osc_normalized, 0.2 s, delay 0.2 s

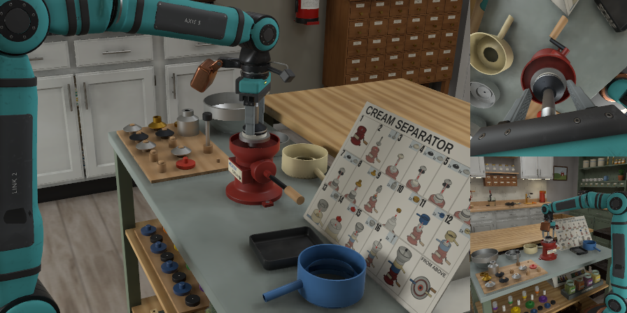R 626 227 182, 0 0 -100, -53 -85 0, 70. Base. Camera 255 -1056 646, 22 90 -38, 97 -24 0

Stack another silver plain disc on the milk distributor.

[-0.010, 0.022, 0.119, 0.000, 0.000, 0.000, -0.27, 0.000, 0.000, 0.000]
